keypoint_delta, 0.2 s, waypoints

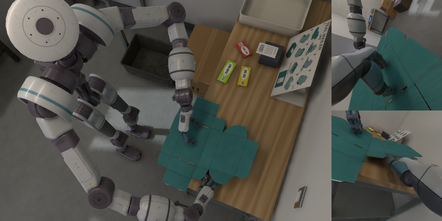R 30 1793 178, 17 97 20, 64 -26 72, 35, tips 72 128 92, 37 177 120, 6 190 126. L -34 1732 502, 48 84 -26, 41 5 91, 76, tips 19 -9 153, 27 -104 154, 6 -106 154. Base. Camera 2535, -11 93 35, 99 11 0

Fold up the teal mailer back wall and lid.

R501455492499502498501498507t501500499i500501498m500499501 L504514499496499499500502507t506497501i505496501m500500501 B500500500
